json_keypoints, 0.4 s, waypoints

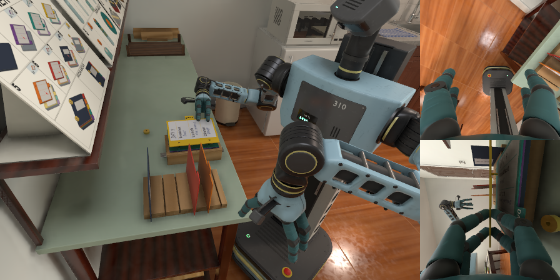R 268 -372 898, 63 76 -16, -7 -15 -99, 0, tips 19 -6 130, 19 7 131, -19 6 131, -19 -6 131. L 500 114 982, 0 0 -100, 0 -100 0, 112, tips 19 66 131, 19 -66 131, -19 -66 131, -19 66 131. Base. Camera 816 231 1449, -55 -56 -62, -74 67 6
{"right": {"points": [191.7, -463.3, 916.4, 268.4, -371.0, 907.5, 267.1, -373.9, 887.8], "thumb": [18.6, -5.7, 130.2], "index": [18.6, 6.8, 130.7], "middle": [-18.6, 6.4, 130.6], "ring": [-18.6, -6.2, 130.6]}, "left": {"points": [500.5, 113.7, 1101.8, 500.2, 48.0, 981.7, 500.2, 179.7, 981.9], "thumb": [18.6, 66.1, 131.0], "index": [18.6, -66.1, 131.0], "middle": [-18.6, -66.1, 131.0], "ring": [-18.6, 66.2, 131.0]}, "base": [0.0, 0.0, 0.000]}

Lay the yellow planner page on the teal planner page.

{"right": {"points": [195.5, -456.1, 935.1, 270.9, -366.5, 907.2, 267.9, -372.2, 888.1], "thumb": [18.6, 13.3, 119.2], "index": [18.6, -22.6, 110.2], "middle": [-18.6, -22.8, 110.2], "ring": [-18.6, 23.0, 110.2]}, "left": {"points": [500.4, 113.6, 1102.0, 500.0, 47.9, 981.9, 500.1, 179.6, 982.0]}, "base": [0.1, 0.0, 0.000]}
